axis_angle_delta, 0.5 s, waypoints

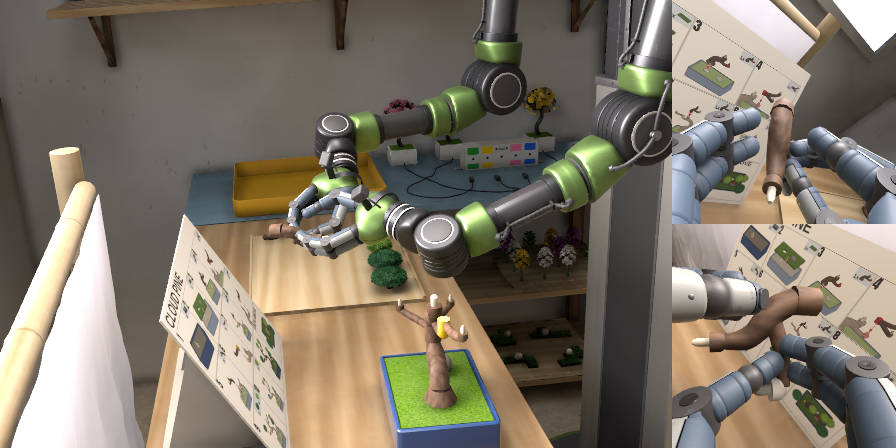R 586 -107 238, 79 41 -45, 54 -82 20, 0, tips 0 -9 143, 12 6 146, -12 8 146. L 591 -58 269, 74 -65 -17, -47 -68 57, 34, tips 0 26 145, 12 -25 147, -12 -25 146. Base. Camera 1070 1118 734, -38 -86 -34, -90 43 -6

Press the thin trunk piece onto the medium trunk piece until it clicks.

right position: 0.1 0.0 0.0; thumb: 0.0 1.8 -0.9; index: 0.0 -2.0 -1.1; middle: 0.0 -2.9 -1.9
left position: 3.4 -2.9 -0.7; rotation: -0.33 0.05 -0.94 2.1; gripper: 2.5; thumb: 0.0 -0.5 0.0; index: 0.0 0.5 0.0; middle: 0.0 0.4 0.0
base: 0.0 0.0 0.0
